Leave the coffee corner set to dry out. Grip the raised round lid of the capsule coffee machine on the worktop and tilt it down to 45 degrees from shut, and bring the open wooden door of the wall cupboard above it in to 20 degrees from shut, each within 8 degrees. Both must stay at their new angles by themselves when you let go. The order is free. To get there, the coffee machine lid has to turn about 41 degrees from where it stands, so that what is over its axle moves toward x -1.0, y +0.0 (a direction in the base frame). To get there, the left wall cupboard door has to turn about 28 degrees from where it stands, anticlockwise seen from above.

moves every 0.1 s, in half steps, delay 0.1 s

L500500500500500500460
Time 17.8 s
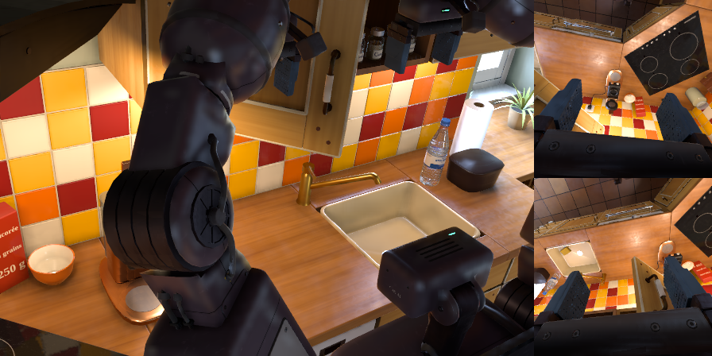C534 R568587472500600500414500448094e641584454 L502588432499600500414499449094e484584359

L504504504500496496460
L510508512500490488460e482508514
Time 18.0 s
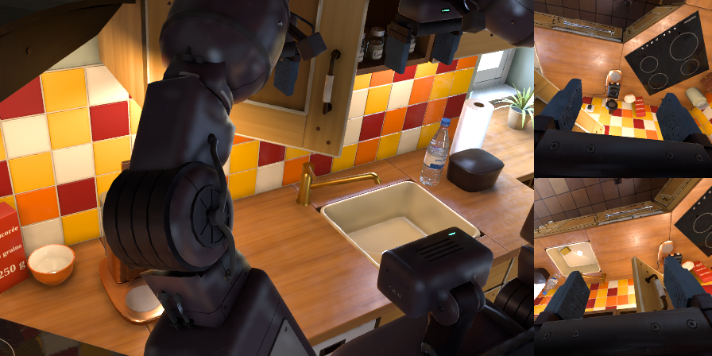C534 R568587472500600500414500448094e641584454 L503588432500600500415500448087e484584359

L516514520500484480460e468516524
L516518526500480474473e466520524
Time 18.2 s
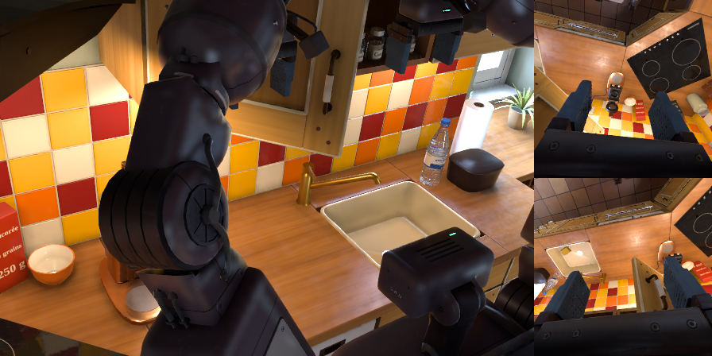C534 R568587472499600500414500448094e641584454 L504589434507600500418506443058e480586361

L520518528500478470500e472516518
L522516528500476470500e470518516
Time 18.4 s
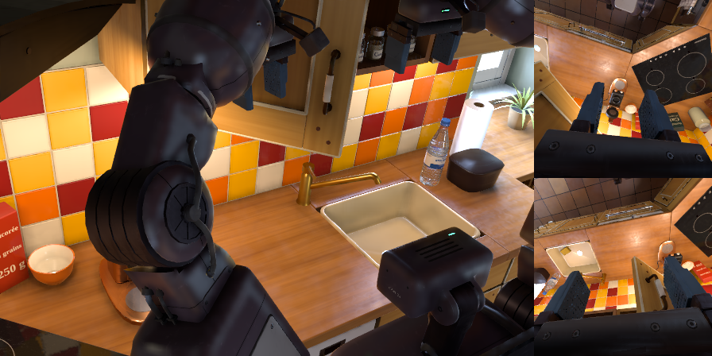C534 R568587473500600500414500448094e641584454 L506591437515599501423512438046e479587362

L524516526500476470500e470518512
L520518528502476468500
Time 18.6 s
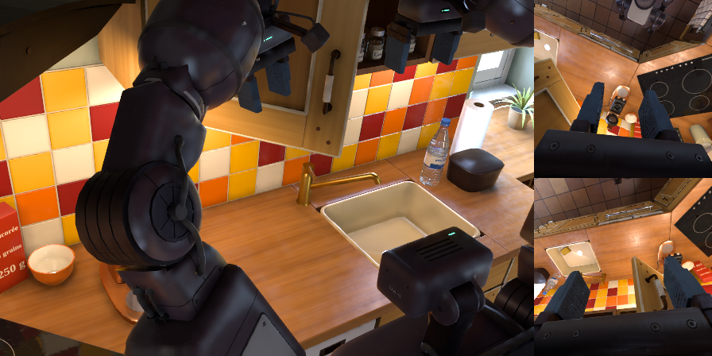C534 R568587472500600500414500448094e641584454 L509593440528596503433522430046e474590365

L518516528502476468500
L518514526502478468500
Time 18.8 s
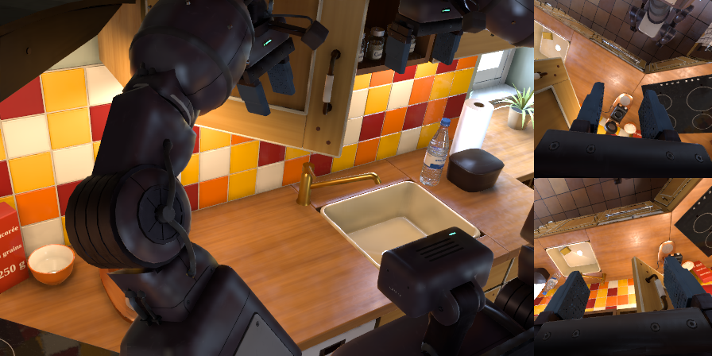C534 R568587473500600500414500448094e641584454 L511595443539592507442530424046e472591365

L520514526502478468500e468522502
L520514526502478468500e466524500
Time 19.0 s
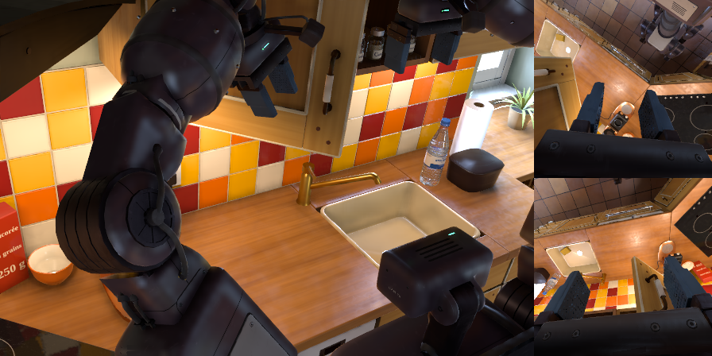C534 R568587472500600500414500448094e641584454 L514597446549586511453537420046e469593365

L516514526502476470500
L516512526504476470500
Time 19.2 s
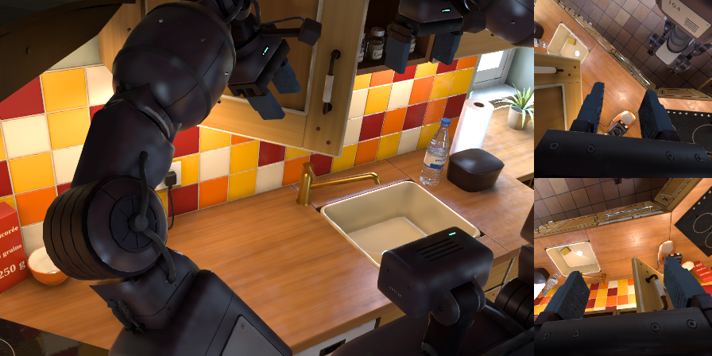C534 R568587473500600500414500448094e641584454 L515598448556582515462541417046e467594365

L518510524504478468500
L516510524504478468500
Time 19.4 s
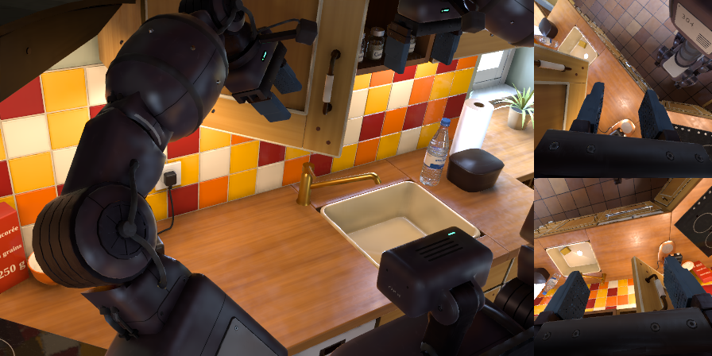C534 R568587472500600500414500448094e641584454 L517599451563575521474546415046e465596364

L514512526502478470500
L514512526502476470500
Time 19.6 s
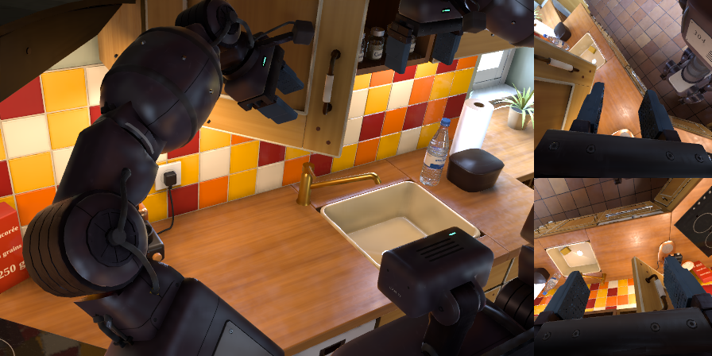C534 R568587472500600500414500448094e641584454 L519600453570566527487549414046e462598363

L514510526504476468500e488512486
L514510524504476468500
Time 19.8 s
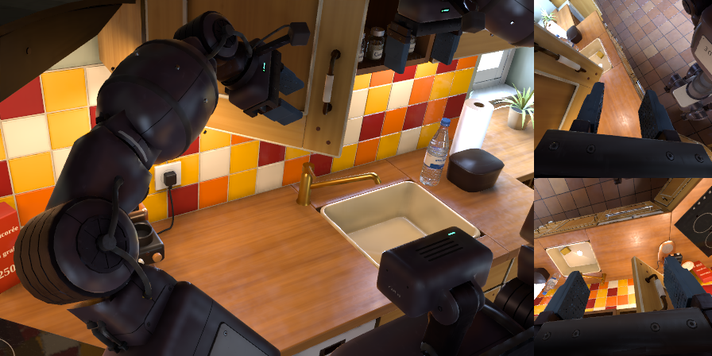C534 R568587473500600500414500448094e641584454 L520602456574558534501550413046e460600362

L514508524502476470500
L512508526502478470500
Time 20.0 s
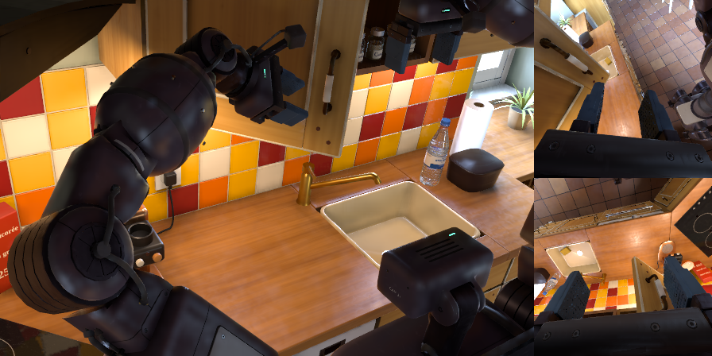C534 R568587472500600500414500448094e641584454 L522603459577546543518550415046e458602360

L510510526502476470500
L510510526502476470500
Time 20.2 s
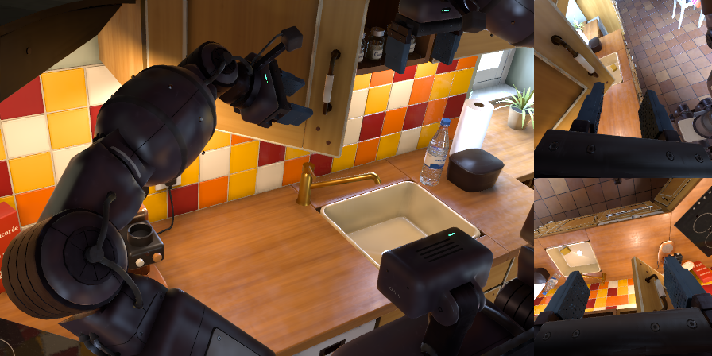C534 R568587473500600500414500448094e641584454 L524604462578537550531548417046e457603359

L512508524502476470500
L512508524502476470500
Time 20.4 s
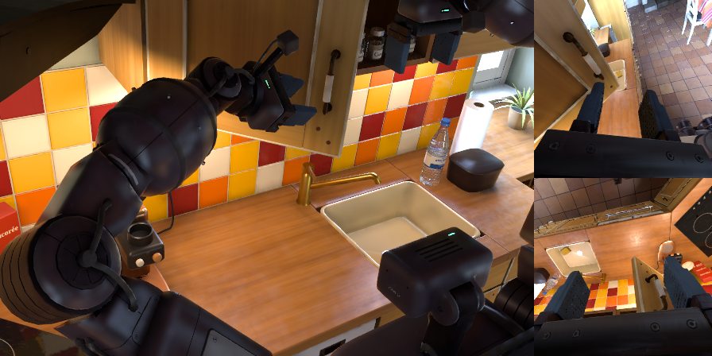C534 R568587472500600500414500448094e641584454 L525605465577528557543544421046e456604359

L510508526500476470500
L508508526500474470500
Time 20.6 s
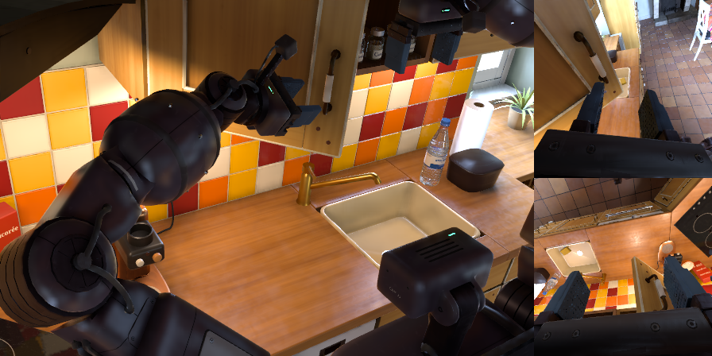C534 R568587472500600500414500448094e641584454 L526606468574520564555538425046e454606360

L510508526500474472500
L510508526500474472500
